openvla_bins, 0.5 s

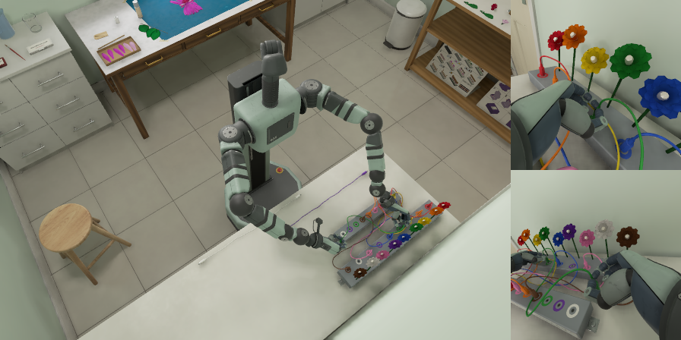R 371 296 1514, 72 -18 67, 57 69 -43, 0, tips 15 30 90, 16 44 92, 6 37 55, -8 36 49. L 647 256 1576, 6 100 -2, -99 6 -9, 0, tips 15 -31 90, 16 -45 92, 5 -37 53, -9 -36 47. Base. Camera 1570, -3 -50 -86

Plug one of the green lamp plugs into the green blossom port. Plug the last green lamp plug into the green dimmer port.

127 128 128 128 128 128 2 128 128 128 128 128 128 128 128 128 128 128 128 125 135 146 128 128 128 0 128 128 128 128 128 128 128 128 128 128 128 128 128 128 128
